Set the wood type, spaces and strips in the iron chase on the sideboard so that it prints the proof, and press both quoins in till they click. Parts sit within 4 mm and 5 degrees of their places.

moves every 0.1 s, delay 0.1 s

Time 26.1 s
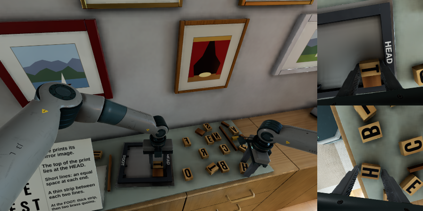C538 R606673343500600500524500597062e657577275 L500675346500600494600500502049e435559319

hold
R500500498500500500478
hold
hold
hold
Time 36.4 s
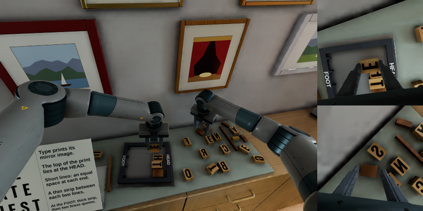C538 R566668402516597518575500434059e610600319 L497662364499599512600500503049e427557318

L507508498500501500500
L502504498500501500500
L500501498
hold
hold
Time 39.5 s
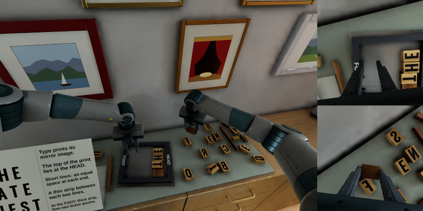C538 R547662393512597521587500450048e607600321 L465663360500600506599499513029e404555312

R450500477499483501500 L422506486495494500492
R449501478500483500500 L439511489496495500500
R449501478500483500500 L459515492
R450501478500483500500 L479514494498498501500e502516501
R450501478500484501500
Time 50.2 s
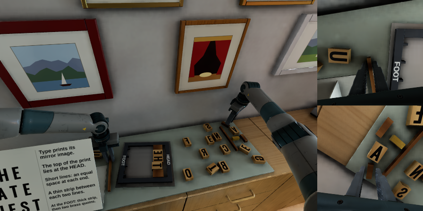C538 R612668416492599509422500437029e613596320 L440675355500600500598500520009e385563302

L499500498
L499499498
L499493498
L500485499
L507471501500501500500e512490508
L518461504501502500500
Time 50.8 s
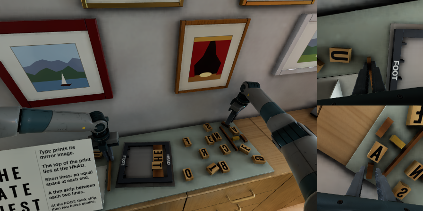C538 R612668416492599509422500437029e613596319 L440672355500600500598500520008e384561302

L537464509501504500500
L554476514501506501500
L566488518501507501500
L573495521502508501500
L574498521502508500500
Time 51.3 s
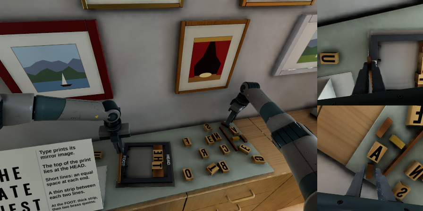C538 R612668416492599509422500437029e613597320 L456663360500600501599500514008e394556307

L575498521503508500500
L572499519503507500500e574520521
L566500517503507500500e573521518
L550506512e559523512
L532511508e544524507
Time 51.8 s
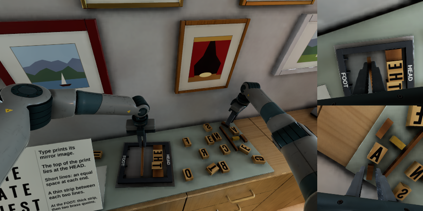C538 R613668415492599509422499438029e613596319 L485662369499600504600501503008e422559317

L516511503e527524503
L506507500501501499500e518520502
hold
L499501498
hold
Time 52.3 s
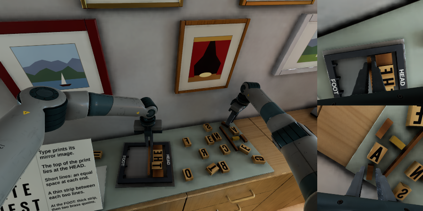C538 R613668415492599509422499438029e613597319 L489665370500600504600500502008e426561318

hold
R487498504503497500500 L499505499
R485504505504496500500 L499510499500500501500
R484509505 L499515499
R485510504504496500500 L499516498
R487506502 L500512495
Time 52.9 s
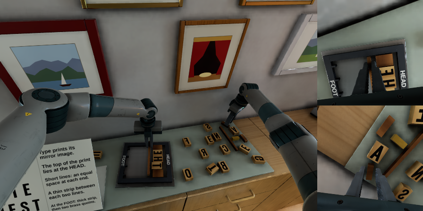C538 R612671416492599509422500437029e611597320 L489667371500600504600500502008e427563318

L500507493
hold
hold
R486489503 L499502496499500500500
L499505497498500500500
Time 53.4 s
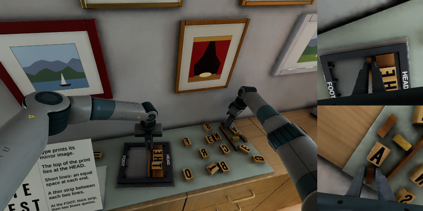C538 R612675416492599509423500437029e610598320 L489670370499600504600501502008e427565317

L499507497497500500500
L500508497
L500509498498500500500
R485489503 L500509498498500500500
hold
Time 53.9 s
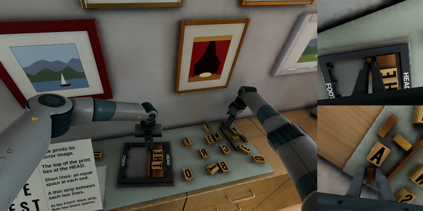C539 R612675416492599509423500437029e610598320 L489673369499600501600501502008e428567317

hold
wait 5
R486489503
hold
R486489503
R486489503
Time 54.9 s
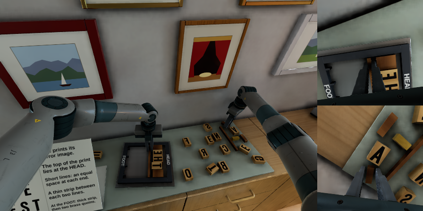C538 R611675417492599509423500437029e610598320 L489674370500600500600500502008e429569317

hold
hold
R486490502504497501480 L499501498500500500510
L499501498500500500505
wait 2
R486485503 L499496498
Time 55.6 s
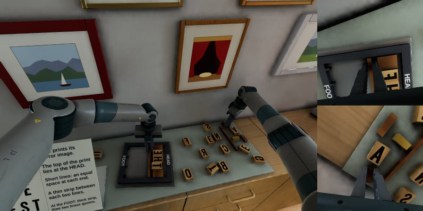C538 R611674416492599510423500437016e610598320 L489674370500600500600500502013e429569317

R487478502503497500500 L499488498
R486467499503494500500 L493476498500501500500
R481457494503488499500 L484462496500503500500
R472458487502479498500 L467461493500507500503
R458468482503469496500 L449472489500511500500
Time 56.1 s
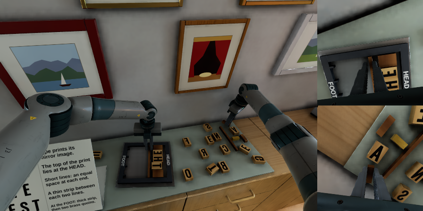C539 R610668415493599509425501433016e615597317 L487667369500600500600500500016e423562317

R448481478503461495500 L433487486500514500507
R442491476503456495500 L423498485500515500500
R443496474501455495500 L420501485500516500506
R446500473500455495500 L420503484500516500500e449505480
R448501472500455495500 L421503483500517500507
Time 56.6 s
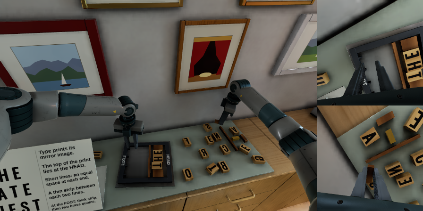C538 R592661408495599509468507405016e618600314 L462662365500600500598500482029e399558310

R448501472501455495500 L421503483500517500500
R447501472501455495500 L420503483500516501506
R447501472500455495500 L420503484500516501500
R446501472500455496500 L420503484500516501507
R446501472499455496500 L420504484499516500500
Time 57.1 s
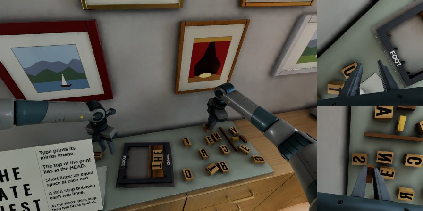C538 R574662399497600508522509403016e617602314 L435664360500600501593500463042e382558300

R446501472499455496500 L421504484499516500506
R447500472499455495500 L423504484499516500500e472509474
R447500473499455495500 L435507486500513501506
R447500474499455496500 L454512490500509501500
R446501476499455496500 L474513494500505501500
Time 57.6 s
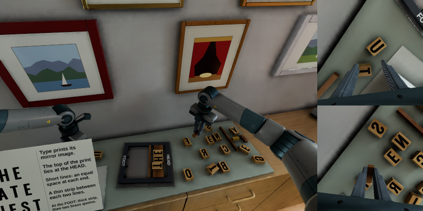C538 R555662389500600507573505432016e613602317 L406665356500600500583500444061e365557286

R447501478498455496500 L488511497
R447501481498455496500 L496506498
R447500483498454496500
R446500485498454496500
R445500486497454496500
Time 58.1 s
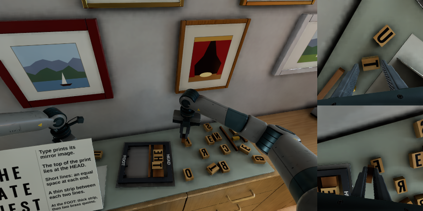C538 R534661382502600505599499486016e602602323 L399668354500600500581500441061e363559284

R445500487497454495500
R445500488497454496500
R445500488496454496500
R445500488496454496500
R446500488496454496500
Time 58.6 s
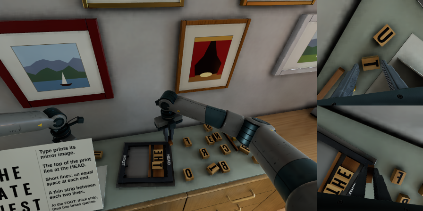C538 R511662377506600503586493551016e582598332 L399668354500600500581500441061e363559284

R446499488496453497500
R446499488495453497500
R446500488494454497500
R446500488494455497500
R448500488494456497500
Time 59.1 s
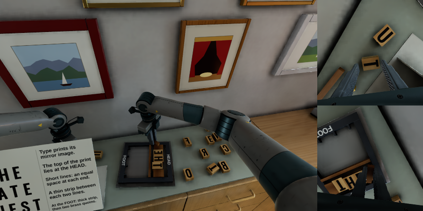C538 R490662373510600501540495592016e562594336 L399668354500600500581500441061e363559284

R455503490495462498500
R468510492497472499500
R482512495498483500500
R493510496
hold
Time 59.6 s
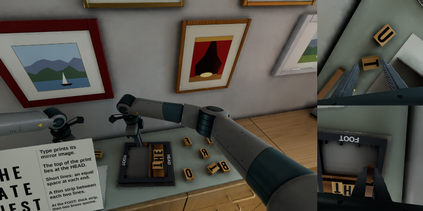C538 R477664371512599500500500600016e550592337 L399668354500600500581500441061e364559284

hold
R500501498
hold
hold
R503505497
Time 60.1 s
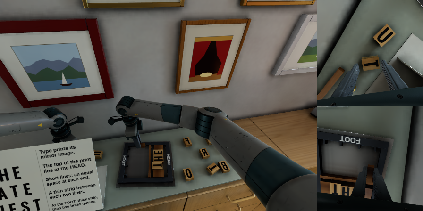C538 R476665370512599500498500600016e549592336 L399668354500600500581500441061e363559284

R505510497501500499500
R506517497
R504521498e483513492
R502521498
R501518497
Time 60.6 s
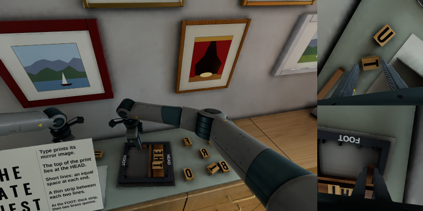C538 R477669370513599501498499600016e549594336 L399668354500600500581500441061e363559284

L501500498
hold
hold
R502502498499500500510
R502502498499500500504
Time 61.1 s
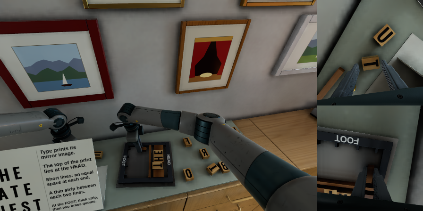C538 R477673370513599501498499600016e549597334 L399668354500600500581500441061e363559284

hold
hold
R501498498
R501491498
R503482498
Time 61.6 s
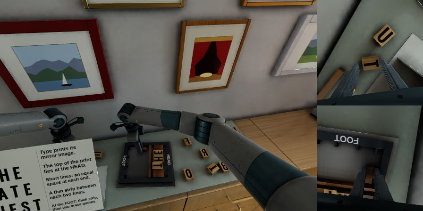C538 R477674370513599500498500600020e549597334 L399668354500600500581500441061e364559284

R514470500500499501500
R530463503500499501503
R551469507500498502500
R569482510500497503506
R581495511499497503500
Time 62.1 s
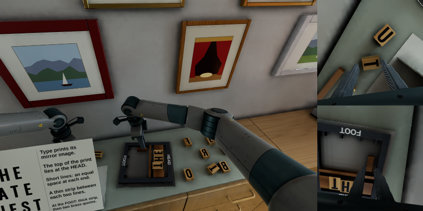C538 R486663372511599501496499600030e563592337 L400669354500600500581500441061e364559284

R586501511499497503505
R586502511499497503500
R586503511499497503506
R586503512499497503500
R587503512499497503505
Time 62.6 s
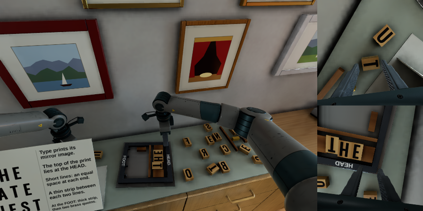C538 R514663376507600501492500600040e587591334 L399668354500600500581500441061e363559284

R587503512499497503500
R587503512500496502505
R586503512500496502500
R586503512500497502506
R584503512500497503500
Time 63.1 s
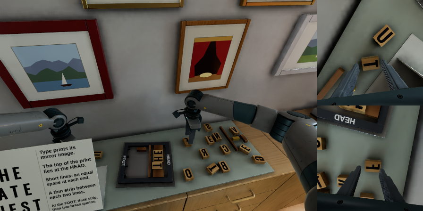C538 R550664382503600500487500599057e617587322 L399668354500600500581500441061e363559284

R579504511500497503505
R561509508
R540514505
R520513502
hold
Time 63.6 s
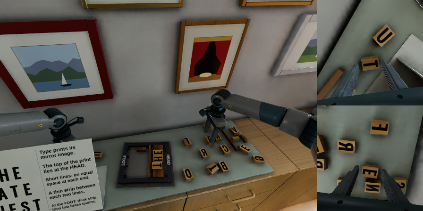C538 R574666386500600500484500599061e627585315 L399668354500600500581500441061e363559284

hold
hold
hold
hold
hold
R501501498
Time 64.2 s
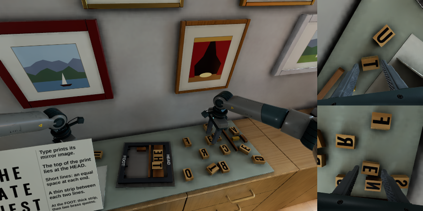C538 R576668386500600500484500599061e628585314 L399668354500600500581500441061e363559284

R502502497
hold
hold
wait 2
R498505499
R496509500
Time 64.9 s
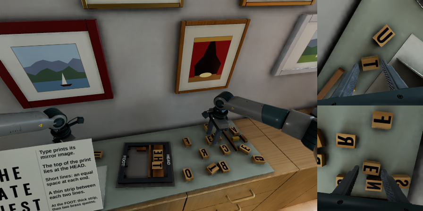C538 R576669386500600500484500599061e628585313 L399668354500600500581500441061e363559284

R496514500500499501500
R497514500
R499511499
R499506499500500500500
R500503498
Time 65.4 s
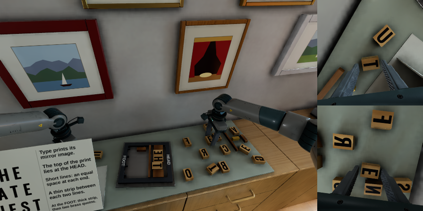C538 R576673386499600500483500599061e627587314 L399668354500600500581500441061e363559284

hold
hold
R500500498500500500479
hold
hold
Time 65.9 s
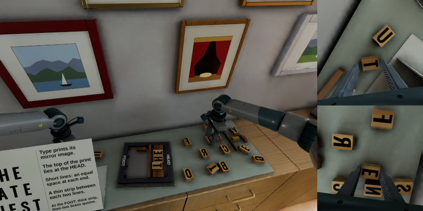C538 R576674386500600500483500599049e626588314 L399668354500600500581500441061e363559284

R500500499
R500499499
R500491499
R498481498
R488467496500495500500
R475460492500490500500
R457466488500482500500
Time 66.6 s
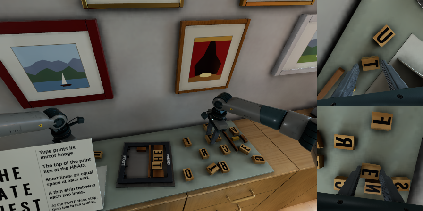C538 R575669386499600500483500598048e627586314 L399668354500600500581500441061e363559284

R442479484500476500500
R432492482500472499500
R428498482500470499500
R426500481500469500500
R426500480500469500500
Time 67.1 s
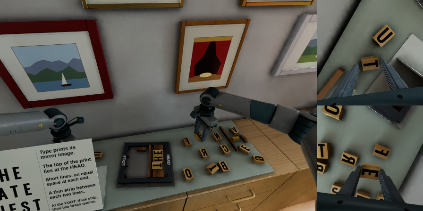C538 R555661381500600500455500589048e620585320 L399668354500600500581500441061e363559284

R426501480500469501500
R426500480500469500500
R426501480500469500500
R426500480500469500500
R426501480500469501500
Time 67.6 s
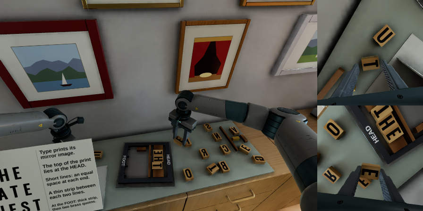C538 R524661374500600500420500560048e598588331 L399668354500600500581500441061e363559284

R427501480500468501500
R427500480500468501500
R427500481501469500500
R428500481501470500500
R432502482501472500500
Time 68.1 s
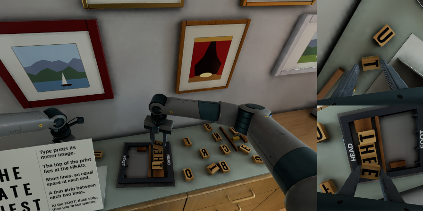C538 R499661368500600500404500526048e581588336 L399668354500600500581500441061e363559284

R448507485500478500500
R466512490500485501500
R483512494
hold
hold
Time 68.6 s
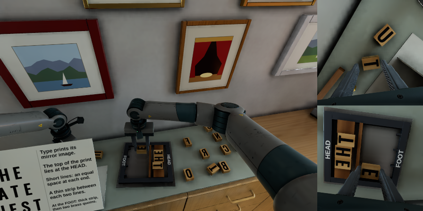C538 R480664363500600500400500499048e564589338 L399669354500600500581500441061e364559284

hold
hold
hold
R501507498500500499500 L501505497
R502514498 L502510497
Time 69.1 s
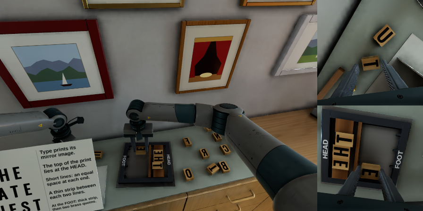C538 R479665363500600500400500498048e563590338 L399668354500600500581500441061e363559284

R502519500 L502515497
R502519502 L502516498
R501513506 L501512498
R501508508
R501506507 L501503498
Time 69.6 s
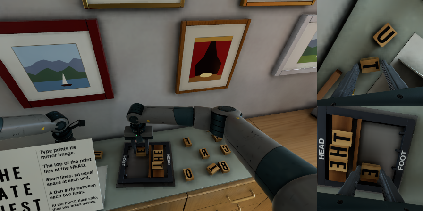C538 R479670364500600500400500498048e562592337 L400673354500600500581500441061e364562284

R501506503
hold
R501503499
hold
R501501499
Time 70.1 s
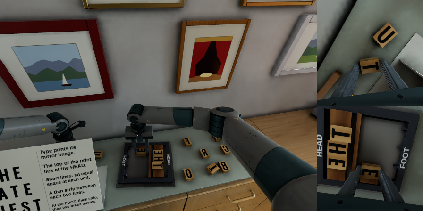C538 R479672366500600500400500498048e561593337 L400674354500600500581500441061e364562285

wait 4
L502499499
hold
hold
R501501498500500500510 L502500499500501500479
R501501498500500500505
L501500498
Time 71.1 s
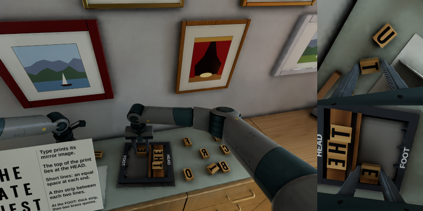C538 R479672366500600500400500498059e561593337 L400674354500600500581500441057e364562285

hold
R501496499 L501496498
R501488499 L501488498
R507477500501503500500 L507475499500498501500
R517467502501509500500 L517462499500495501500
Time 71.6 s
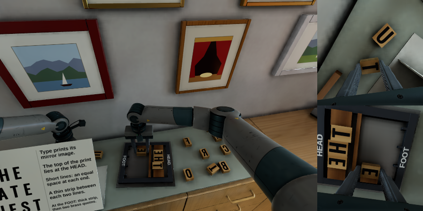C538 R479671366500600500400500498053e561592337 L400672354500600500580500440049e364562284

R531468505500517500500e518490503 L535460501500491501500
R546478509500526500500e528497500 L554471502500487500500
R556489513500532500500e536503496 L569485503499484500500e542500540
R563498514500535500500 L576496503499482500500e549504544
R564501515500537501500 L580500503499481500500
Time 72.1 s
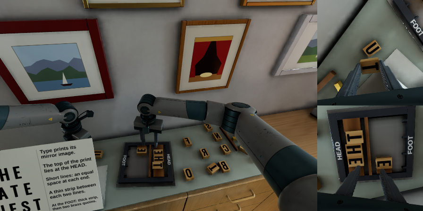C538 R492661370500600501403500525053e572588338 L416661355500600500588500452049e368555289

R564502514500537501500 L580501502500481500500
R564502514501537501500 L581501500500481500500
R563501514501537500500 L581501499501481500500
R563501514501537500500 L582501498501481500500
R563502514500537500500 L582501498501482500500
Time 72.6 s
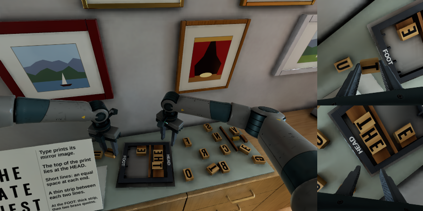C538 R516662376499600501426499568053e592589333 L446661356500600500597500476049e385555302

R563502514500537500497 L580502498500482500500e568515532
R563502514500537501500 L577502498500483500500
R563502514500537501500 L565505498501485500500
R563501514501537500500 L547510498501490500500
R563501514501537500500 L527513498501494499500
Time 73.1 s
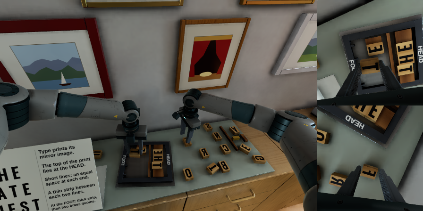C539 R540662381499600501467498594050e608588326 L474661356499600500600501498049e407556313

R562501514501537500500
R561501514500537501500 L503506498
R562501514500537501500
R563501514500537501500
R564501514501537500500
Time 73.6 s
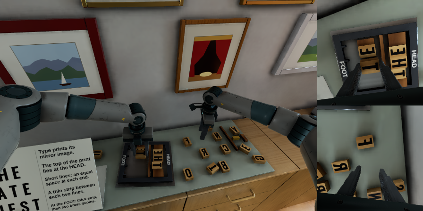C538 R564662388499600502516498599050e621587318 L479664356500600500600500502049e412558315

R563502514501537500500 L500500498500500501500
R562501514501537500500
R562501514501537501500
R562501514501537501500
R563501514501537501500
